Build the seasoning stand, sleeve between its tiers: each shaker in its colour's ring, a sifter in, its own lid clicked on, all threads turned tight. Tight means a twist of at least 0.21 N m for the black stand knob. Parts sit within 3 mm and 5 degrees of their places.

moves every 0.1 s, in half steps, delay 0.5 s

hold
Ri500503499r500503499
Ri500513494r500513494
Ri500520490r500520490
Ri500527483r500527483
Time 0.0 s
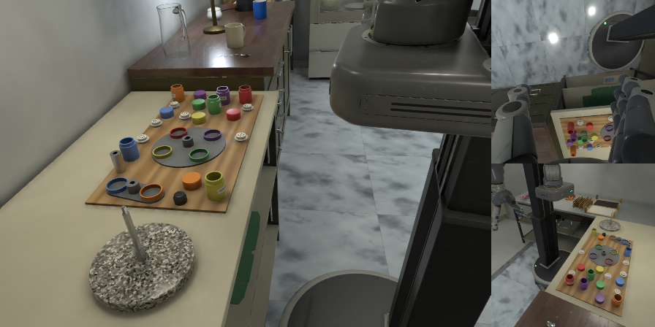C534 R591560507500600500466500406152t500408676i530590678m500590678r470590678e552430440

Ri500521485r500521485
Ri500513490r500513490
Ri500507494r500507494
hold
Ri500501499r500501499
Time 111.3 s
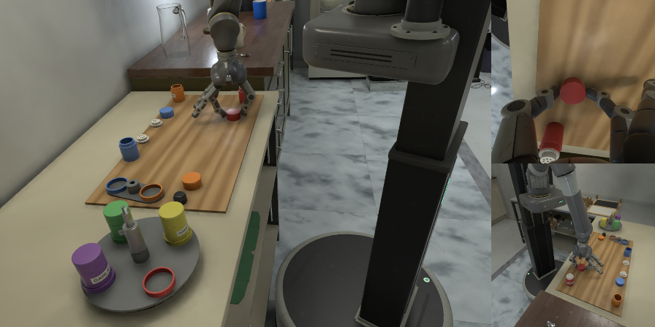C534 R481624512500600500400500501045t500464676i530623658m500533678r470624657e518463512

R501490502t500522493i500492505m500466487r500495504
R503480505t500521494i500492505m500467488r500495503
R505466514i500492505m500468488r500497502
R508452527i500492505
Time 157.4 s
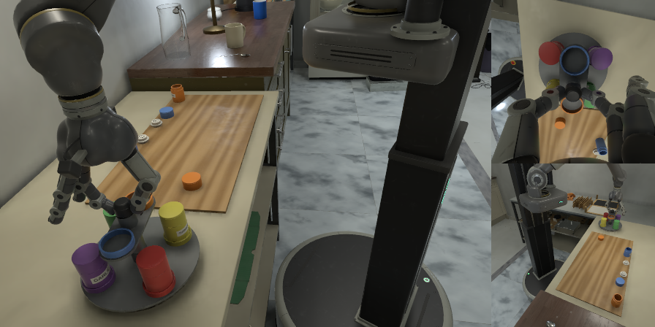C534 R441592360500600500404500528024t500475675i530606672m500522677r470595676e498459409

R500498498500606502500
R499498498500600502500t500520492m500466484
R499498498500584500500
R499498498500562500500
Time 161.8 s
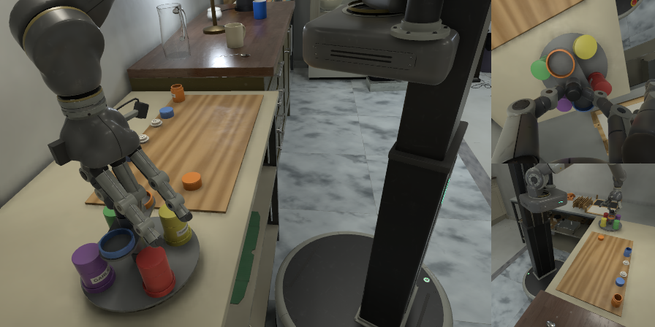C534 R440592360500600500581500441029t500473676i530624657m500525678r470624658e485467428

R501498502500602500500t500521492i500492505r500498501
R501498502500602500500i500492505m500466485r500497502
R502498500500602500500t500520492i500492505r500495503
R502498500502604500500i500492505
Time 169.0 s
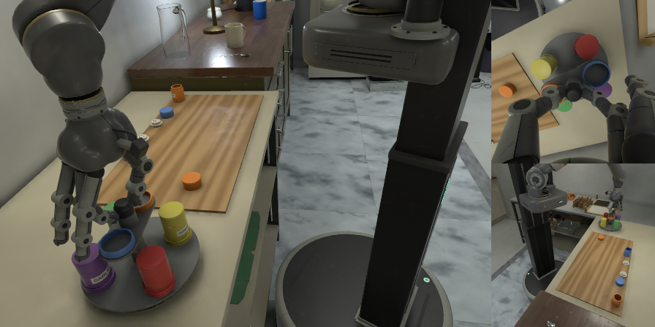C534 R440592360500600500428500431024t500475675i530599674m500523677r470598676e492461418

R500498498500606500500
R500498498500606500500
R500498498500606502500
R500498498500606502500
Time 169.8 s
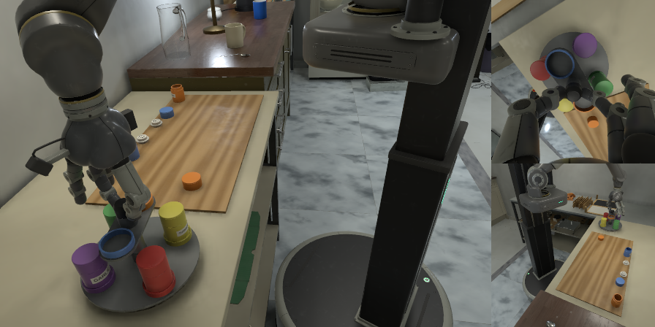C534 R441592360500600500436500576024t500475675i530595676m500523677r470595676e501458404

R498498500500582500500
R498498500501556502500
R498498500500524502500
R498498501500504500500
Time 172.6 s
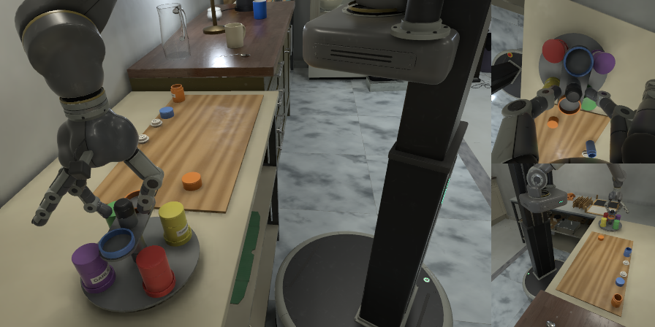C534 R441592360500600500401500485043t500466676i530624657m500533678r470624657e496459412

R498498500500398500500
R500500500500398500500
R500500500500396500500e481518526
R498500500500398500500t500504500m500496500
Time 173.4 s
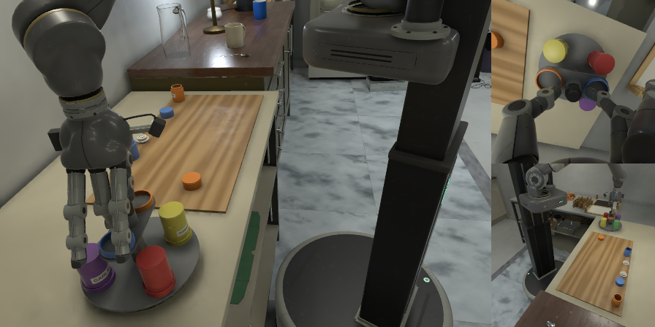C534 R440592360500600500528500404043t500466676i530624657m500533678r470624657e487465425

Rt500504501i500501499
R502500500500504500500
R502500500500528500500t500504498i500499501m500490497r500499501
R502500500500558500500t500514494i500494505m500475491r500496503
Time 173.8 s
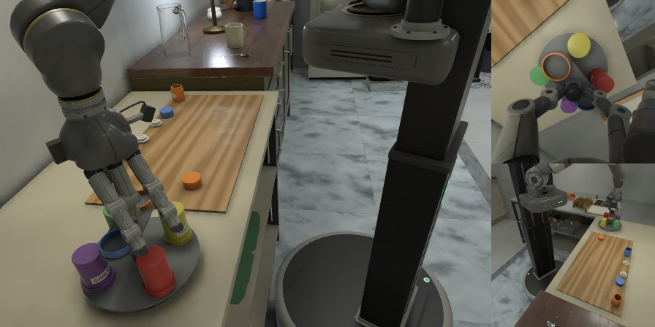C534 R440592360500600500571500430029t500472675i530624658m500525677r470624657e485467428

R502500500500580500500t500523490i500493506m500464484r500493506
R500498502500594500500i500492506m500466485r500492506
R500498502500602500500i500492506r500492506
R501498502500604500500i500492506m500468486r500492506
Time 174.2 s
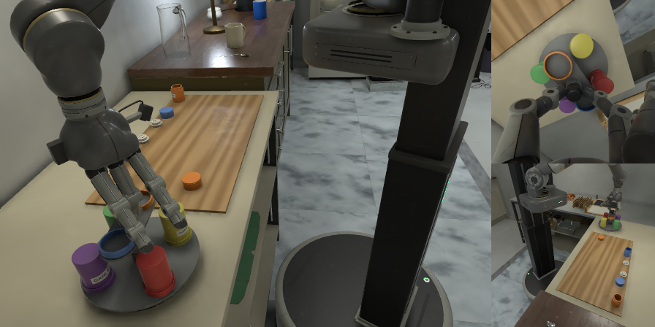C534 R440592360500600500571500430028t500475676i530625657m500527678r470624658e485467428

R502498500500604500500t500521492i500492505m500469487r500492505
R502498500502604500500t500520492i500492505r500492505
R502498500502604500500i500492505m500470487r500492505
R502498500500604500500i500492505r500492505e513492481
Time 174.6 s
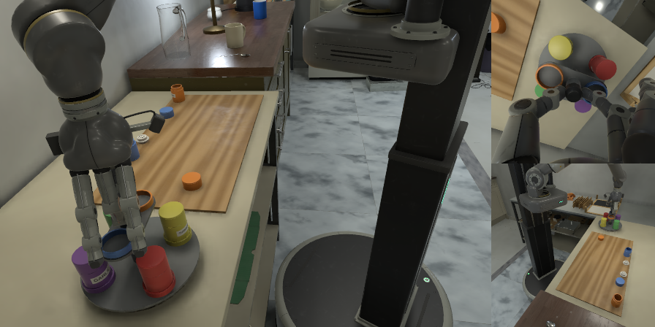C534 R440592360500600500515500401024t500476675i530616663m500523677r470616664e487465425

R502498500500604500500i500492504m500470488r500493504
R502498500500604500500i500493503r500496502
R502498500500606500500i500494503r500498501
R502498500500606500500
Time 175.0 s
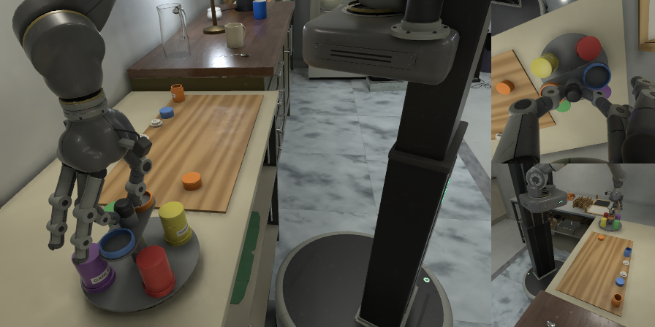C534 R441593360500600501432500427024t500476675i530605671m500523677r470605671e492461417

R502498500500604500500t500519493i500498501m500471488r500498501
R500498498500602500500
R500498498500592500500
R500498500500574500500
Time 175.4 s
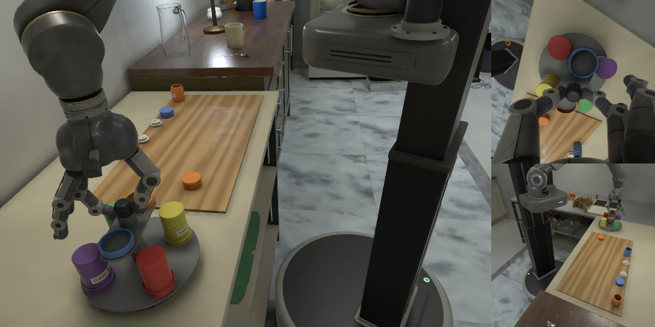C534 R441593360500600500401500488024t500476675i530597675m500524677r470599675e494460414

R500498500500544500500r500499500
Rt500518493
hold
R502498500500502500500m500472488r500498500
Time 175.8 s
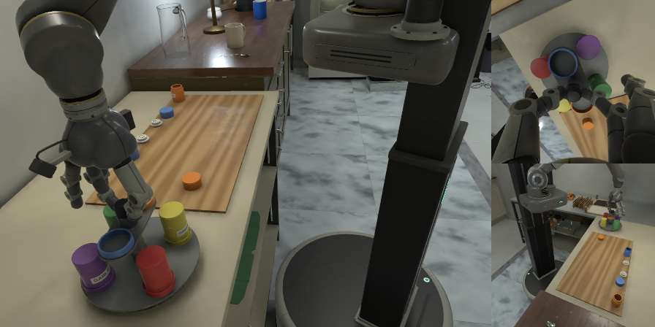C534 R441592360500600500426500567025t500476675i530594676m500524677r470598676e500459406

hold
Rt500515495m500477492
Rt500506498m500491497r500501500
Rt500499500m500501500r500502500
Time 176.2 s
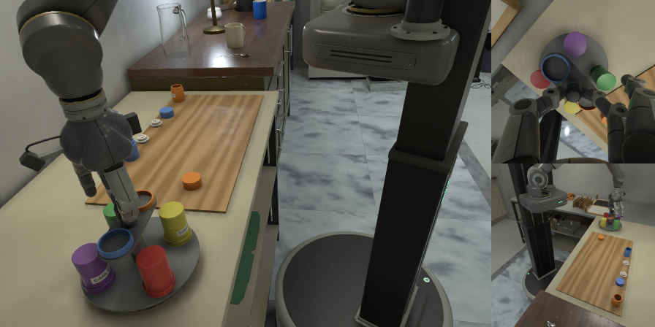C534 R441592360500600500440500580025t500476675i530594676m500524677r470596676e501459404

Rt500498500m500502500
R500498500t500497500m500502500
Rt500496500m500503500
Rt500492500i500514493m500506500r500513493
Ri500520489m500505500r500517490
Ri500519488m500503500r500520487
R500492502i500515489r500515489
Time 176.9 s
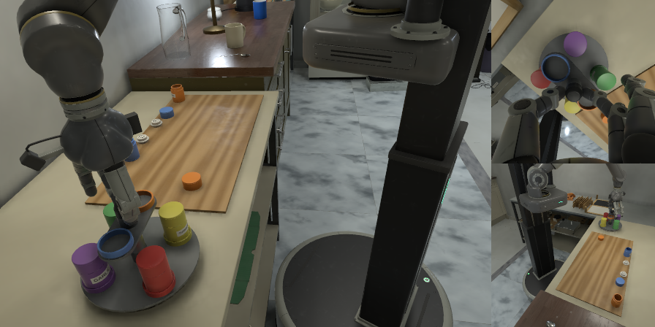C534 R441592360500600500440500580030t500474676i530594676m500527678r470596676e501458404

R500478502i500511491r500511491
R501460506i500508494
R498444518r500504497
R494446542500498500500t500501500m500498500
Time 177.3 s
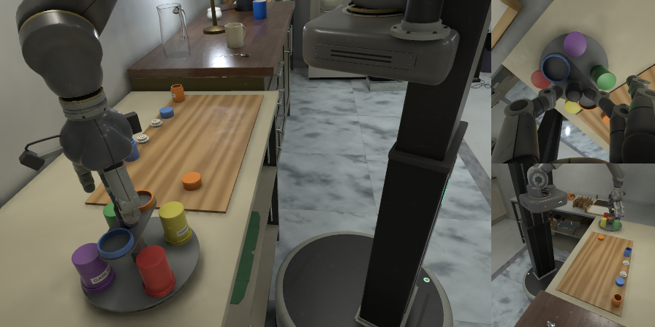C534 R441592360500600500441500580042t500467676i530610669m500532678r470610669e501458404

R488466573500496500500t500504499i500498502m500493498r500497503
R482490597500496498500t500501500i500500499m500498500r500499500
R480508604500496498500m500502500r500501499
R481518602500494500500i500503497m500503501r500503497
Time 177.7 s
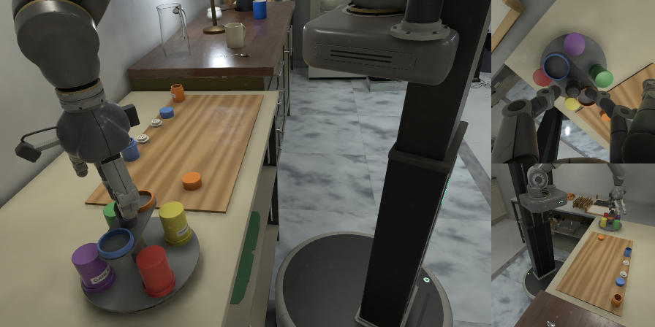C534 R441586361500600500441500580044t500465676i530624658m500532678r470623658e503453407

R483518603r500505496
R483518603500496500500
R481520602500496500500r500502498
R481522602502496499500
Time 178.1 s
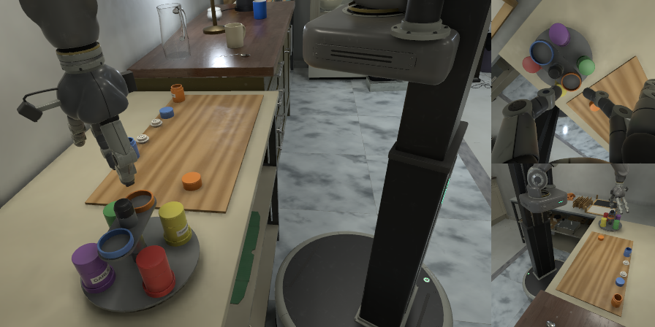C534 R438580375500600500439500579038t500467675i530623659m500528677r470622659e504449415

R483520603502496499500
R483520603500496500500
R482520605500496502500
R482520605500496500500
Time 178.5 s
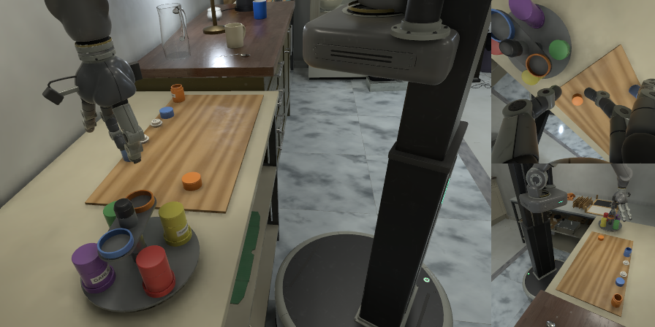C534 R434584400500600499436500576041t500467676i530622659m500531678r470625657e500447428

R483520601500496500500
R481520602500496500500
R481520602502496500500
R481520602502496500500e487522561
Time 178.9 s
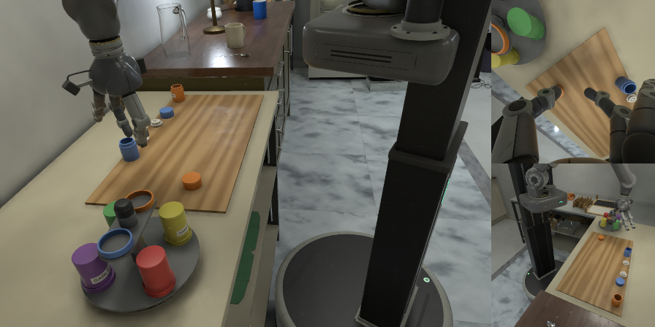C534 R430588420501600500433500575041t500467676i530623659m500531678r470625657e497449437

R481520602500496500500e488524565
R482520605500496502500
R483520603500496502500
R483520601500496500500
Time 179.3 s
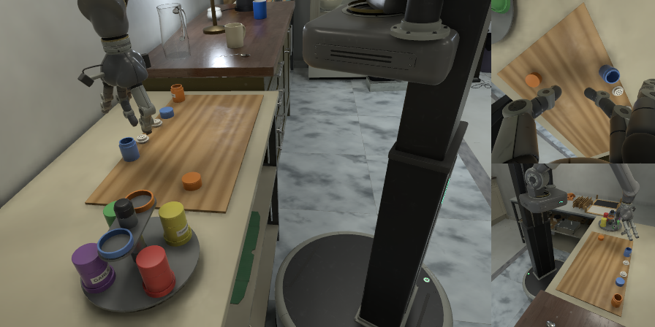C534 R427593443501600500431501572041t500467676i530623659m500531678r470625657e494452449

R481520602500496500500
R481522602502496500500
R481524602501496502500
R483530593500496502500
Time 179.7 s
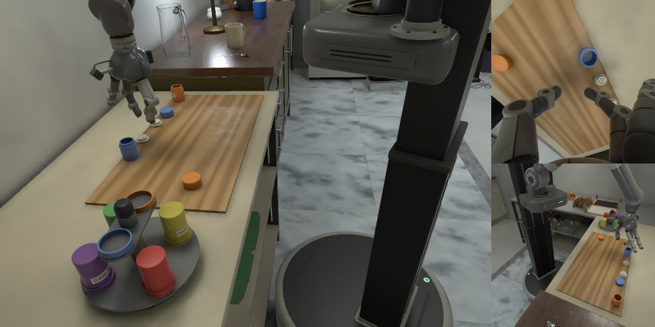C534 R422598468500600500428500569041t500467676i530623659m500531678r470625657e491459465

R487536579500496500500
R490538557
R493534535
R498524518
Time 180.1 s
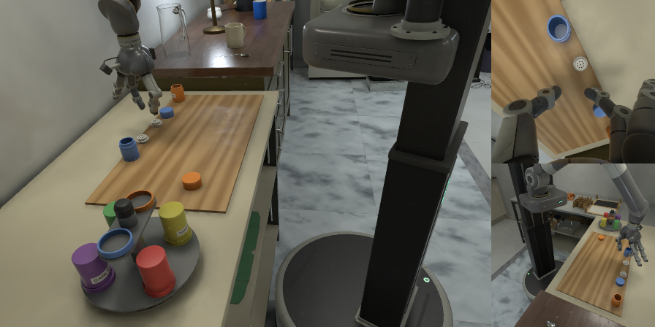C534 R419602488501600500426501567041t500467676i530623659m500531678r470625657e489466474

R500510508
R499502504501500502500
R500500500
hold
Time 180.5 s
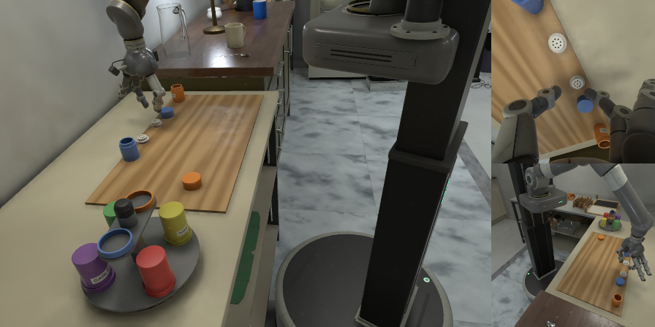C534 R415611506501600499424501565041t500467676i530623659m500531678r470625657e487478485

R500506500
R500522500
R500536500
R500538500
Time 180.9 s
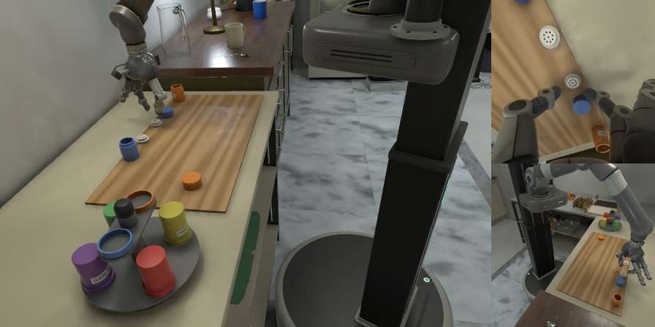C534 R415613508500600500424500565041t500467676i530623659m500531678r470625657e486480485

R500532500t500506500i500502498m500493500
R502524499t500501500m500499500
R500516500t500504499i500501499m500493498r500498502
R500508500t500504500i500503497m500495500r500499500
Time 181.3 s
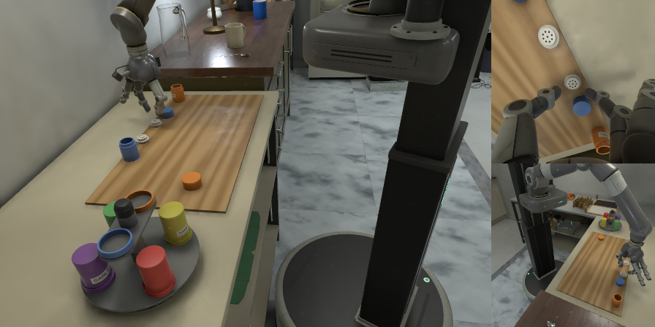C534 R415616508500600500424500565041t500467676i530623659m500531678r470625657e485483486

Ri500503497m500496500r500500499
Rt500503501m500497501r500501499
Rt500504500m500497500
Rt500504500m500497500
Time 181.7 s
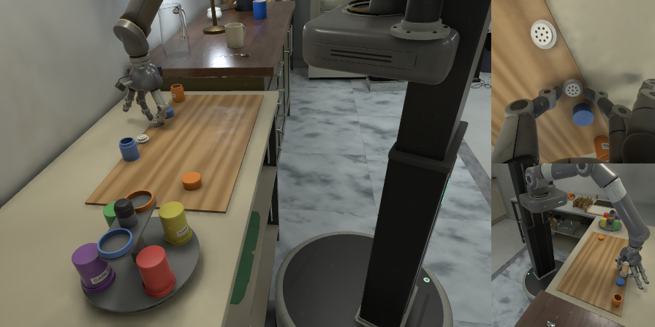C534 R415623508500600500424500565035t500469676i530622660m500528678r470625657e484487486

Rt500503499i500503497m500495498r500499501
R500498500t500507498i500500499m500488496r500493506
R502490500t500511496i500496503m500482493r500493506
R503476505i500494505m500484494r500492506
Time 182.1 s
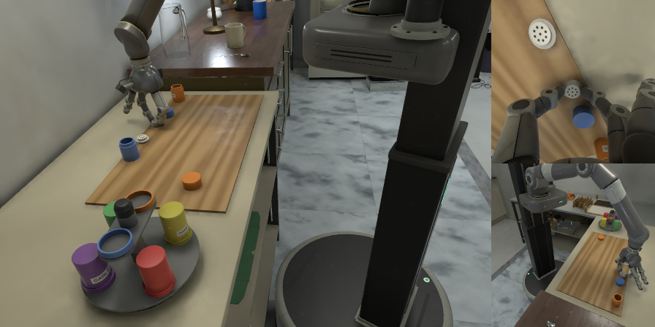C534 R415623508500600500424500565028t500472676i530621660m500524678r470624657e484487486

R502462515t500512496i500495504m500484494r500492506
R506454532i500496502r500492506
R513452557i500497502r500492505
R517456574i500497502r500492505
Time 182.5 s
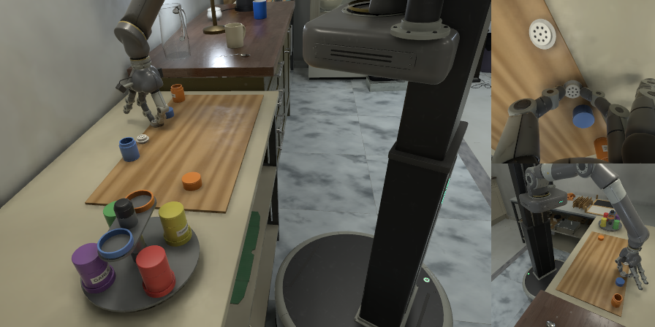C534 R415623508500600500424500565023t500474676i530618663m500521677r470621660e484486486

R519462583i500494504r500492505
R520470585i500496503r500492505
R519472589i500498501r500492504
R519476589
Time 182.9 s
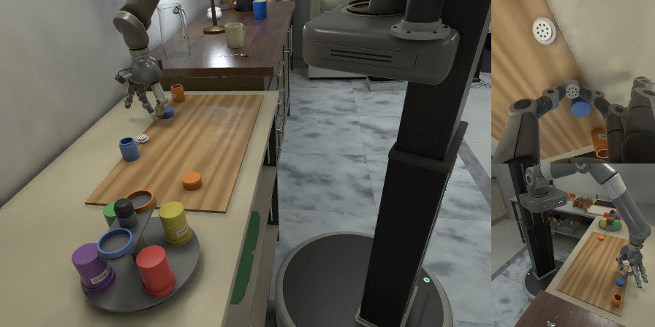C534 R416616511500600500424500565023t500475675i530611669m500521677r470613666e486482487

R519478589i500501499r500496502
R518486585i500498501r500497501
R517498574
R512510559
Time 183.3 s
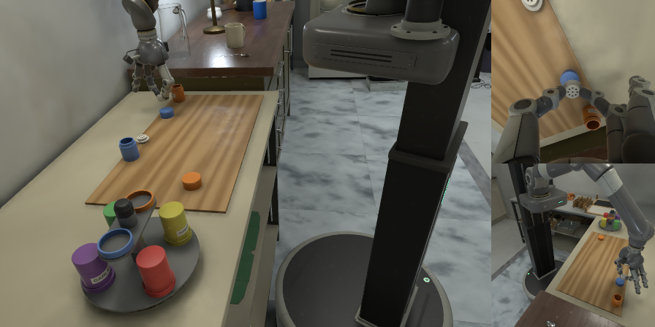C534 R421607531500600500424500565023t500475675i530605672m500521677r470602673e493480497

R509516539i500497501
R505516522
Ri500497501
Ri500496502
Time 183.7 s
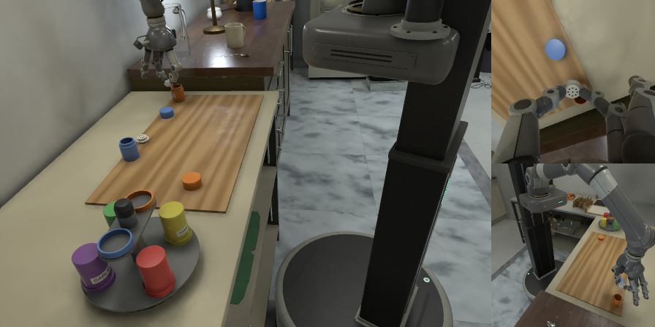C534 R425603550500600500424500565023t500475675i530604672m500521677r470596676e496484505

Ri500495502
hold
R500502502
R500508502502500500500
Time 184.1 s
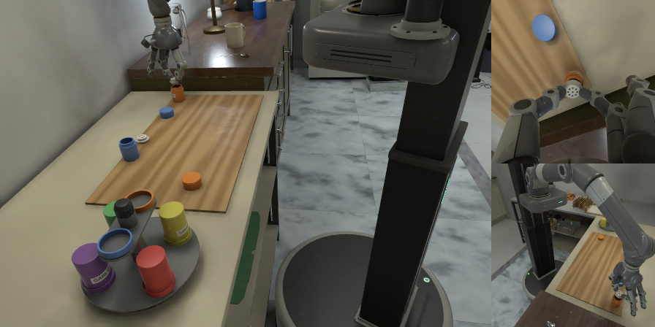C534 R427606558500600500424500565022t500475675i530601674m500521677r470595676e497489507

R498514500
R499516498
R500516500
R501514502
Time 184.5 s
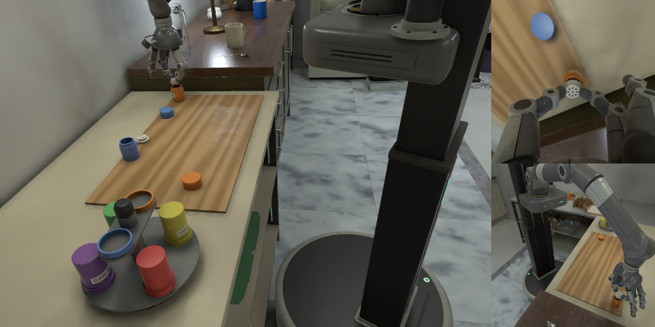C534 R426606558500600500424500565022t500475675i530595676m500521677r470595676e497489507

R500510500t500507498m500490497
R500506500t500501500m500498500
R500504500t500499500m500501500
Rt500498500m500502500
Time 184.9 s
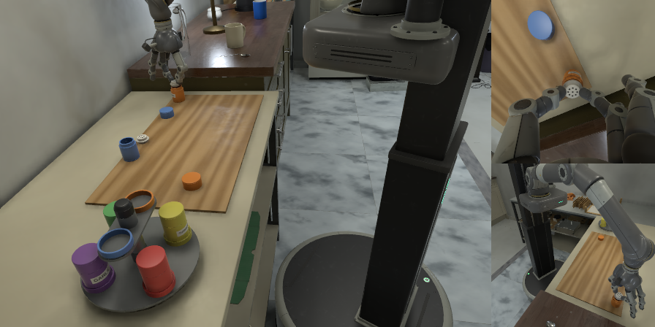C534 R426609558500600501424500565022t500475675i530595676m500521677r470595676e496491507

Rt500497500m500504500
Rt500494500i500505497m500507500r500505497
Rt500493500i500516491m500508500r500517491
Rt500495500i500517490m500505500r500520488
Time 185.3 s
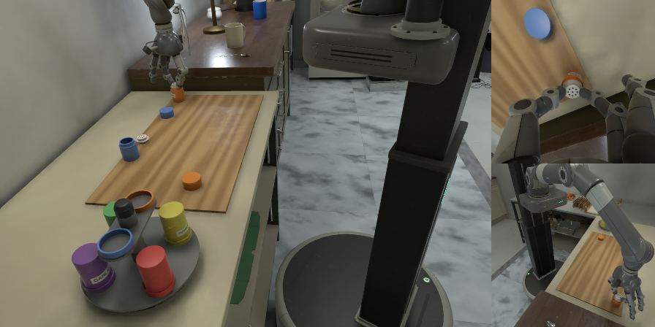C534 R426611558500600501424499565024t500475676i530595676m500522678r470595676e496492507

Rt500499500i500520487r500516490
R500488498i500515490r500512491
R501472496t500499500i500510492m500501500r500509493
R505458481t500490500i500505496m500510500r500507494
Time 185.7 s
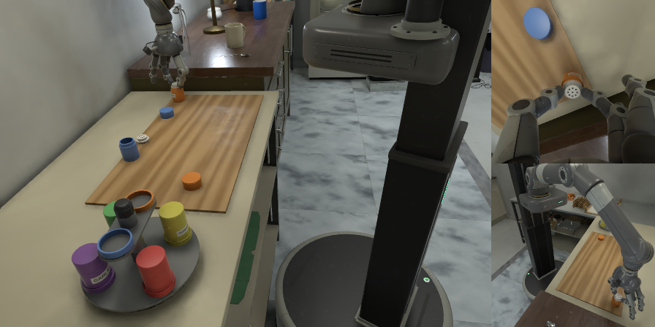C534 R426611558500600501424499565034t500470676i530598674m500527678r470598674e496493507

R511450457
R515458430
R521476406r500501499e514422466
R524494393r500501500
